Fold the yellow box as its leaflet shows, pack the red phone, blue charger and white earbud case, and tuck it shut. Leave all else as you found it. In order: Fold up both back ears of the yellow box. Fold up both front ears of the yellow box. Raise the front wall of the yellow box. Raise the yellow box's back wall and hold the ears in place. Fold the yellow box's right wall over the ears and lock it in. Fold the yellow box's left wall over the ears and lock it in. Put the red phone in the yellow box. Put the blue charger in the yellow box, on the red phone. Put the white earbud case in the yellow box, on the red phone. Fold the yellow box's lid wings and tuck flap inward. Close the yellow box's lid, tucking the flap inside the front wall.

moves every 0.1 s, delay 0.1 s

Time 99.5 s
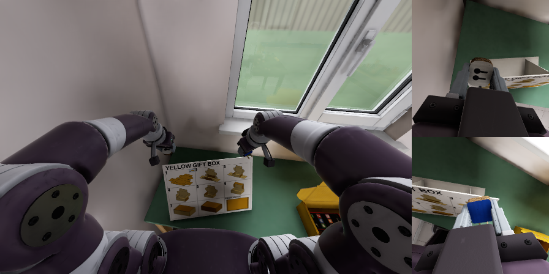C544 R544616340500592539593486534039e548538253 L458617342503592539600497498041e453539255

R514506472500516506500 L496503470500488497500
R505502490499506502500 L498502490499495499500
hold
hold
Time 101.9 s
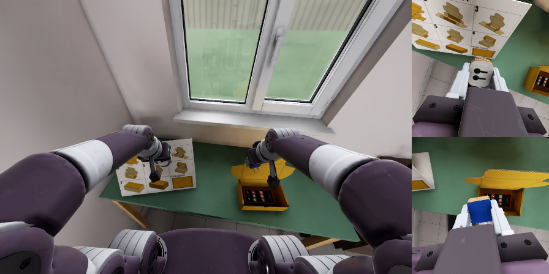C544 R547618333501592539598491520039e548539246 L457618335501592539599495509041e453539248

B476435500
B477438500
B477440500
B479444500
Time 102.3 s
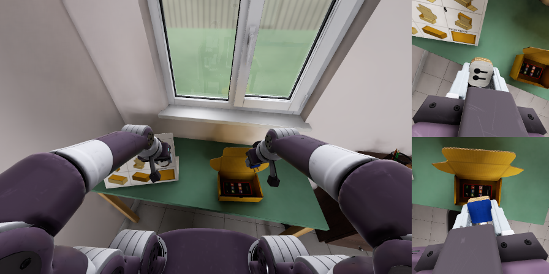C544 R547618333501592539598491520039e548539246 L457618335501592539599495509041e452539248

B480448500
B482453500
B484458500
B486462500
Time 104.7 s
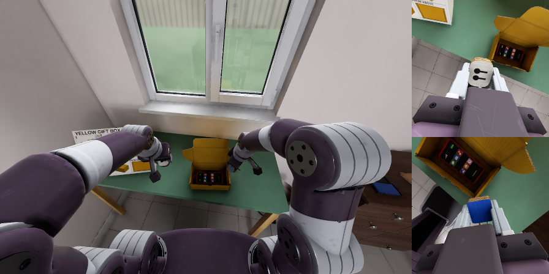C544 R530650347491598518558490581039e543545289 L457618335501592539599495509041e453539248

R477543519494471496500e484529551
R477543519494471496500
R477543519495471496500
R479542518495473496500
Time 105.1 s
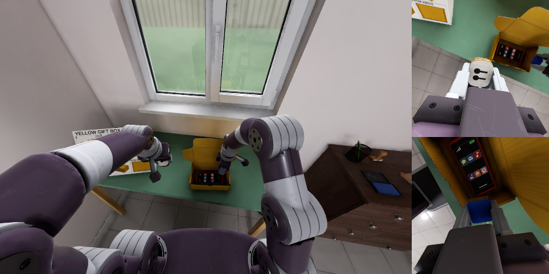C544 R518672357494600502512499599039e535560309 L457618335501592539599495509041e453539248

R487539511497483498500
R496535503
R500534500
R501531499
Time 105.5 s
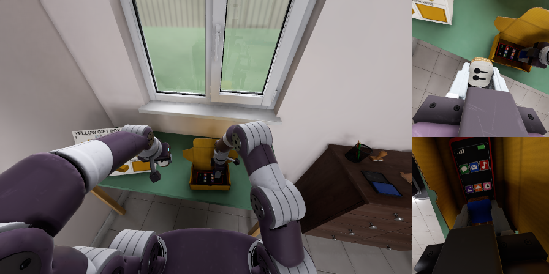C544 R516686359495600499502501600039e530572319 L457618334501592539599495509041e453539247

R500522499
R500511500
R500506499
R501505499501500500514 L503502500
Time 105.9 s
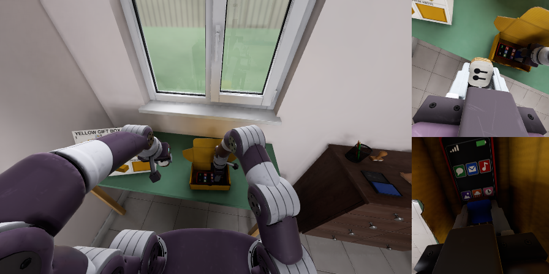C544 R516693358495600500502500600039e530577322 L457618334501592539599495509041e453539247

R500503499 L513518507497501500500
R500501500500500500500 L523535514494502501500e503495546
L529543518492503501500e508498557
R501497500 L530544518492503500500e513504559
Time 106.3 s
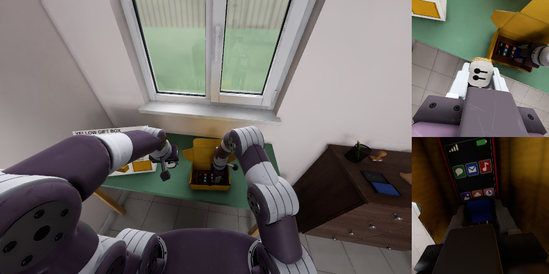C544 R516695359495600500502500600053e529579323 L466632340500595531600497507041e455539265

R501482499 L530543517493503500500
R500465498500500499500 L530542517494503500500
R500458498500500497500 L530543517494503500500
R503457500 L530544517493503500500
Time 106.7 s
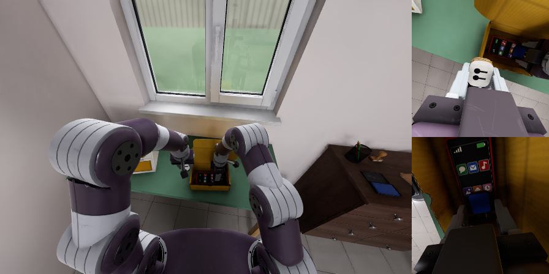C544 R516683358497600501502499600053e530570318 L479651348500598520600499503041e463546289

R515458502502500503500 L530544518493502500500
R529458505504499509497 L530543518493502500500
R536457506505499512500 L530543517493503500500
R537458507506499512497 L528539516494503499500
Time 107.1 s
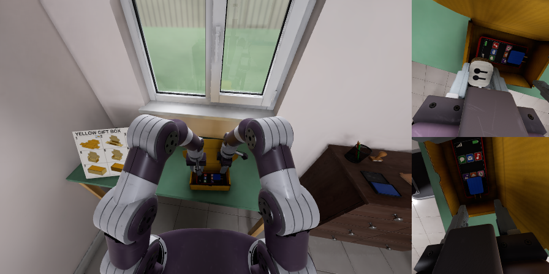C544 R526665360486599506501494600050e541558309 L491670356499600508600501500041e474561309

R536461511506499511497 L517524509497502499500
R536466518506499511497 L506508503
R534479530506499511497
R529493538505499511497 L499499499
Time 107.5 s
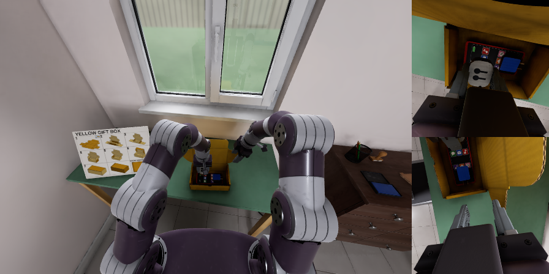C544 R542651370469594515502485599044e553556306 L496677359500600505600500498041e477567314

R517499526503499507497
R506500509502500502497
R500499500501500500497
R499498498501500500496
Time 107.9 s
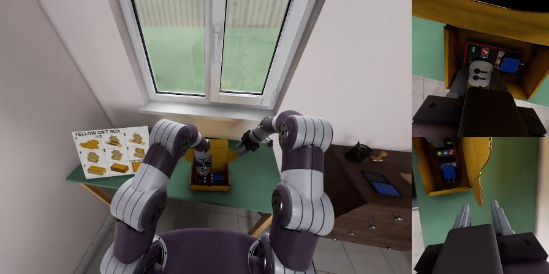C544 R546652376463591516502483599038e557559310 L495677358500600505600500498041e476567314

R499499499
hold
hold
hold
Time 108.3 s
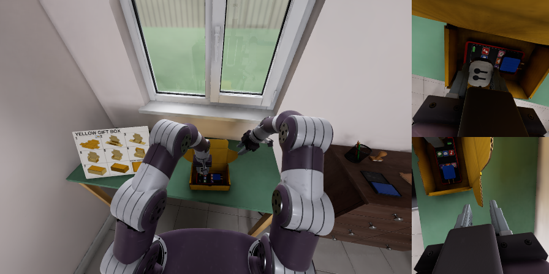C544 R546652376463591517502483598036e557559310 L496677359500600505600500498041e476567314

R499498499
R498498499
hold
hold
hold
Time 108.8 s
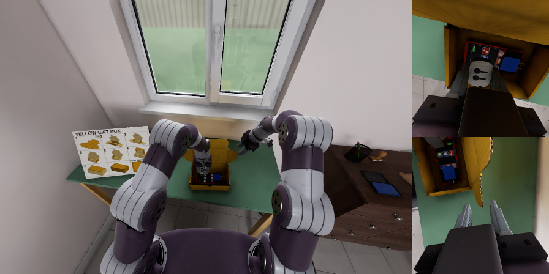C544 R546651376463591517502482598036e557559310 L496677359500600505600500498041e477567314

L499514500
L499529500
L499534499
L499532499
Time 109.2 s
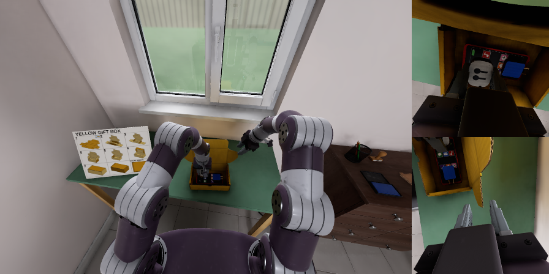C544 R546651376463591517502482598036e557559310 L495687359500600505600500498041e478573318

L499522499
L499512498
L499507498
L499505499501500500514
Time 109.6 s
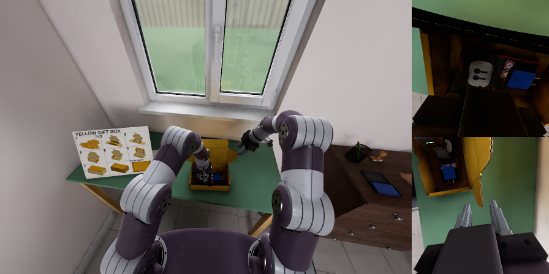C544 R546651376463591517502482598036e557559310 L495694359500600505600500498041e479578321

hold
L500500499500500500500
hold
hold
hold
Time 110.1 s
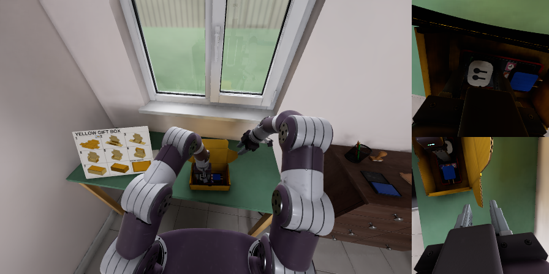C544 R546651376463591517502482598036e557559310 L495695359500600505600500498055e480579321

L499496500
L499482500499500500500
L500466499
L500458498498500500500
L501458499497502500500
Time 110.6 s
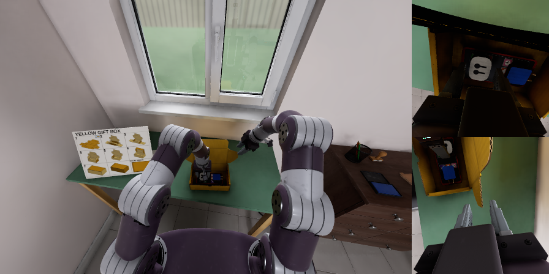C544 R546651376463591517502483598036e557559310 L495685359500600504600500498055e477571317

L506460503501514502500
L513462507506527504497
L516463508508533505500
L516464508508533506497
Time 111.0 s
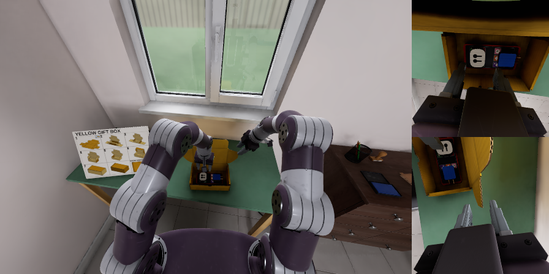C544 R546651376463591517502483598036e557559310 L499668361498600509595505471052e478562309

L517463508508533506500
L517463508508533505497
L517464508508533505500
L517464508508533505497
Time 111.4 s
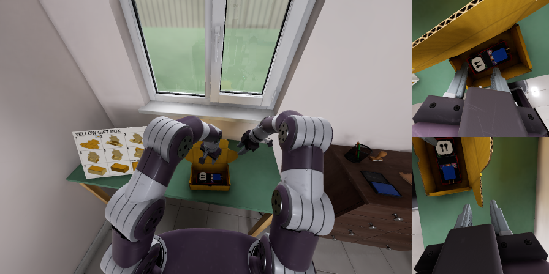C544 R546651376463591517502483598036e557559310 L507652365498597523568518429046e478556302

L517463508509534504500
L517464508508533504497
L518463508508533505500
L517466507508531505497
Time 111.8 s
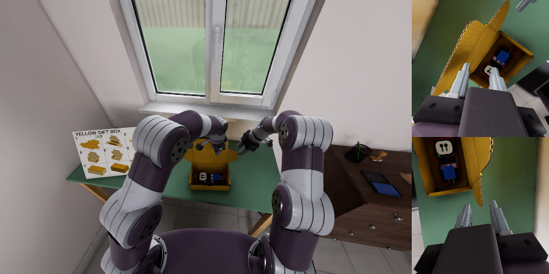C544 R546651376463591517502482598036e557559310 L515636369506594534523532408040e477552297

L510479504505519502500
L503492500502506500497
hold
L499500499500500500497
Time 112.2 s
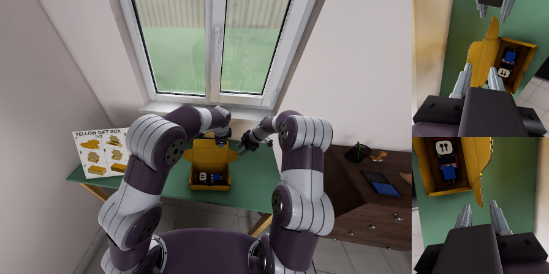C544 R546651376463591517502482598036e557559310 L519629371511592537500538407034e476550295

hold
L499500499500500500497
L499499499
L499499499500500500497
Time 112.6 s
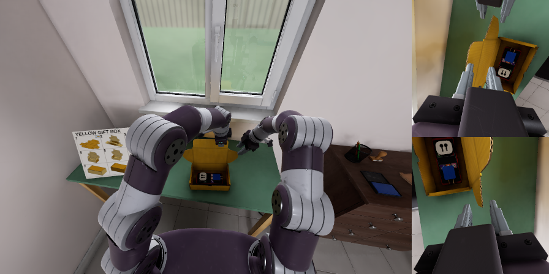C544 R546651376463591517502482598036e557559310 L519629371511592537500537407028e476551295

hold
L499499499500500500497
hold
L499499499501500500497
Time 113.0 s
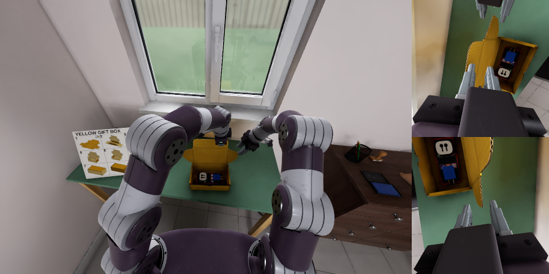C544 R546651376463591517502482598036e557559310 L519629371511592537500537407022e477551295

hold
L500499499500500500497
hold
L499499499500500499497
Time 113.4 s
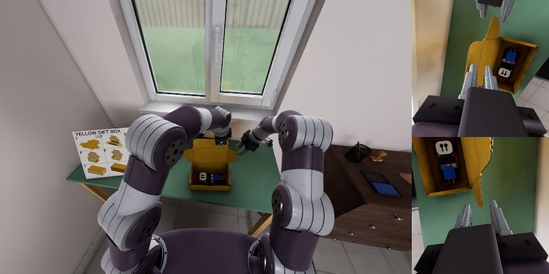C544 R546651376463591517502482598036e557559310 L519629371511592537500538407016e477551295

hold
L499499499500500500497
hold
L499500499500500500497
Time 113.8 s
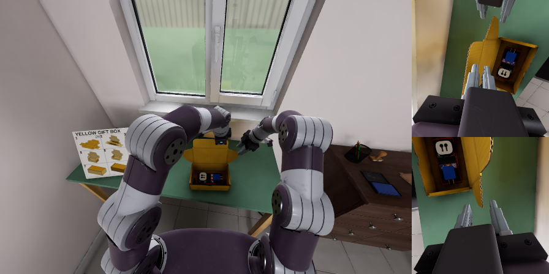C544 R546651376463591517502482598036e557559310 L519629371511592537500538407010e477551295

hold
Re499506498 L499499499500500500495e499507499
R497504500
R494511501500500500476
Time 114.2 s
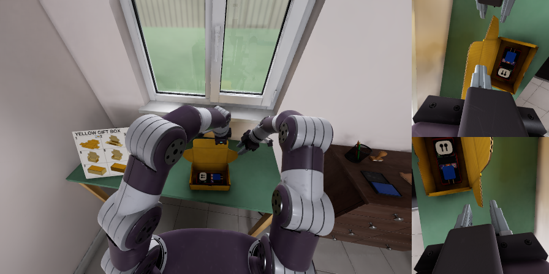C544 R546650376463591517502482598036e557559310 L519627371511592537500537407000e476550295

R492516503
R492519503500500500493
R494512500
R494510492499500500492
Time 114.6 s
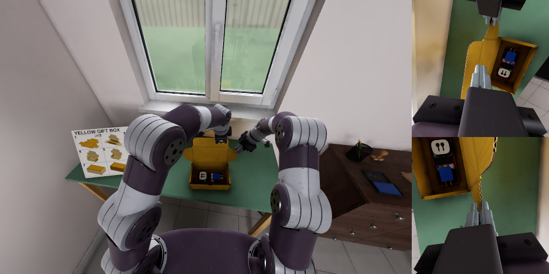C544 R543655379463591518502481598008e556562313 L519627371511592537500538407000e476550295

R494511488
R494513488
R494515489498499501500 L504504510
R494516491500499501500 L512510524
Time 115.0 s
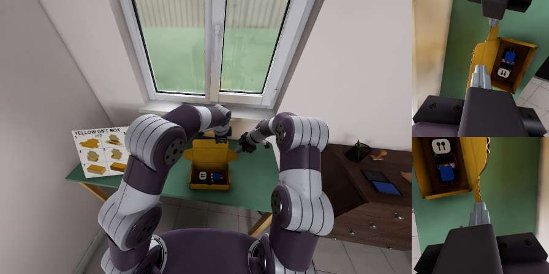C544 R543654376464591520502480598000e556560311 L519627372511592537500538407000e477552298

R495515495501500501500 L513521524
L508533511
L503526495
R497501496499499500500 L500507483
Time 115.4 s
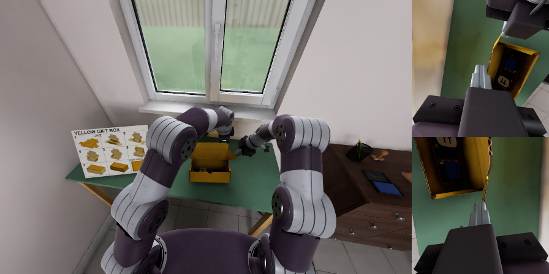C544 R543658374463591521503479598000e556560309 L524638378511593536500537407000e482558303

L499499476
L498500475
L498506477
L499511479
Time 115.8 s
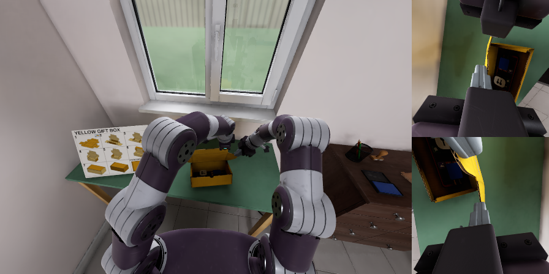C544 R542658374463591520502479598000e556560310 L524639369511592538500538408000e481554297

L498514481
L498516484
L499518489
L499519493
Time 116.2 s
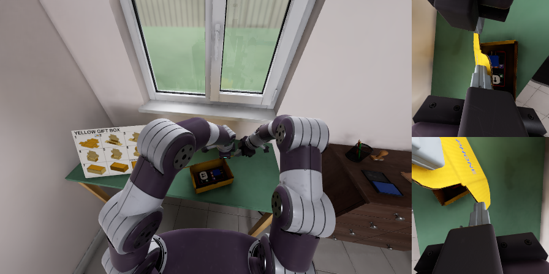C544 R542659373463591520502479598000e556560310 L524647361511592538500538407000e481554295

R499499499 L499518496
L499515499
L496502500
L492481501
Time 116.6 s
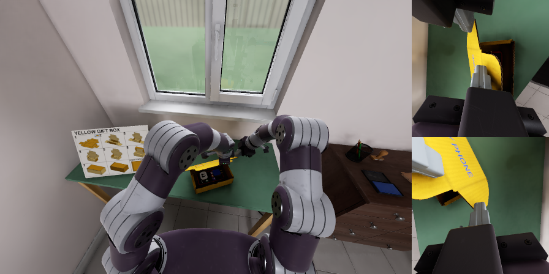C544 R542659373463591520502479598000e556560310 L523652361511592537500537407000e482555297

L484467507
L476465515500499500540
L467474514499500498500
L457485504497502496500
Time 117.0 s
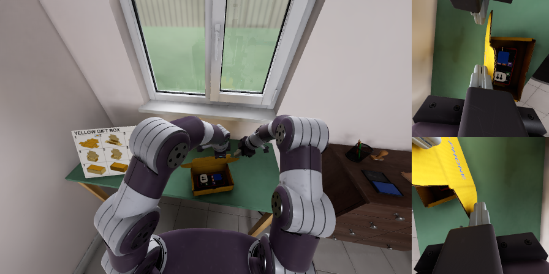C544 R542659373463591520502479598000e556560310 L516640365512592537500537407031e474550294

L450492495495502494500
L449493493495502493500
L448494493495503494500
L449494493495503494500
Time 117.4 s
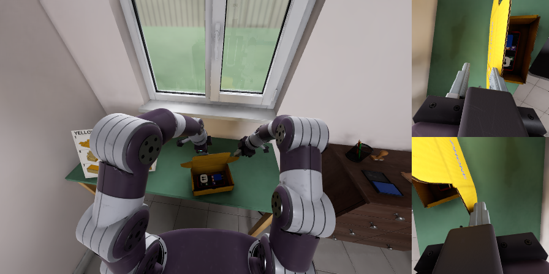C544 R542659373463591520502479598000e556560310 L494636364522593530500531405040e462546290

L451500497495502494500
L453510503495502494500
L457520510495503494500
L462529515495503494500
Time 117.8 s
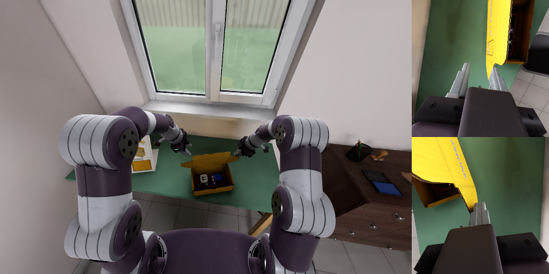C544 R542659374463591520502479598000e556560311 L473639364533592522499523403040e452548296

L474525512496501496500
L489511505
L499501500500500500500
L501499498
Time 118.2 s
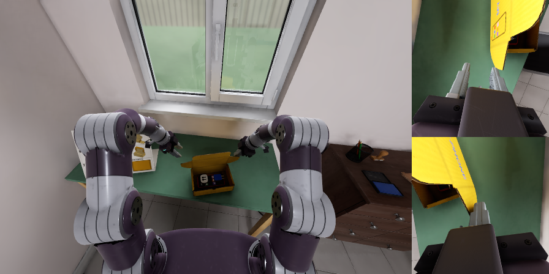C544 R542659373463591520502479598000e556560310 L465646368538591517498519402040e449553302

hold
hold
hold
R501500499
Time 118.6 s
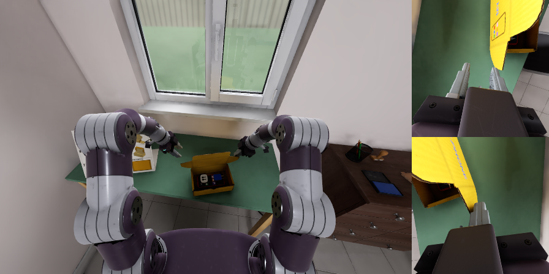C544 R542659373463591520502479598000e556560310 L465647368538591517498519402040e448553303

L500500499
hold
hold
R501497499 L500499497501499500496
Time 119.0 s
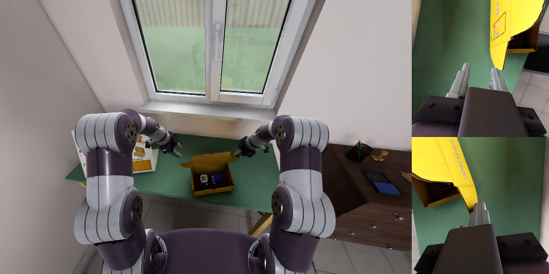C544 R543659373463591520502479598000e556560310 L465647368538591517498519402040e448553303

R506484496 L502503485504495500500
R507471493 L505507473507490501500
R485470494502499497500 L506508466509488501500
R459477498504498495500 L504507467509489501500
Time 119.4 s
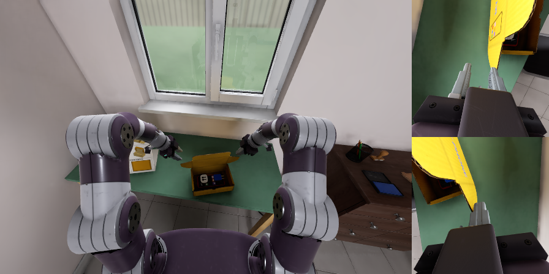C544 R544651372464591521502479598000e554555304 L466649360535589527508526404036e450549292

R446480501505498494500 L500505480505493501500
R445481501505498493500 L499502493
R445482501505498493500 L500501499
R446481501505498494500
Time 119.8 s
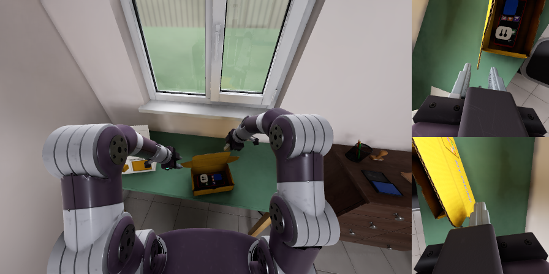C544 R521643372473593526496472596000e542551299 L467651354532588536516533407036e452548287

R447480500505498495500
R446480499505497494500
R445480500505497494500
R450481501505498495500
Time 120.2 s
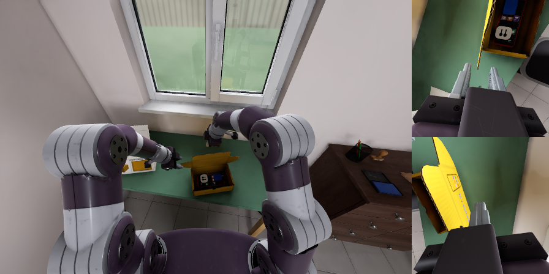C544 R497634373481593532489465593000e531551296 L467651354532588536515533407036e452548287

R470489500
R491496499501500500500
hold
hold
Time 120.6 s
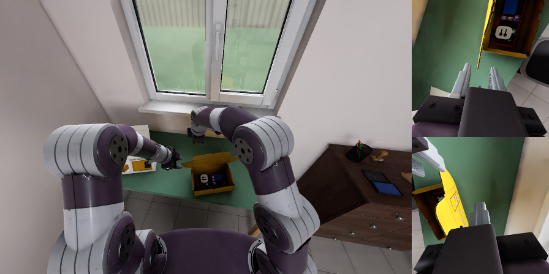C544 R486630373484592536487462592000e527551296 L467651354532588536515533407036e452548287

hold
hold
hold
R501499498 L501498498
hold
